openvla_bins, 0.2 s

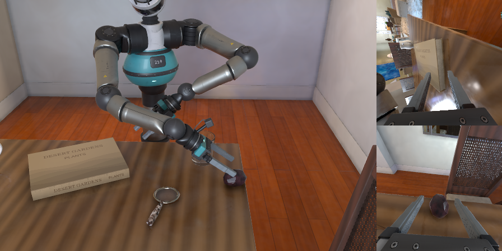R 143 132 1210, 81 53 24, -3 45 -89, 80. L -177 24 1377, -75 67 -2, 53 61 59, 43. Camera 1611, 0 -88 -47

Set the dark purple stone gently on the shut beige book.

131 133 130 128 128 128 255 128 128 128 128 128 128 137
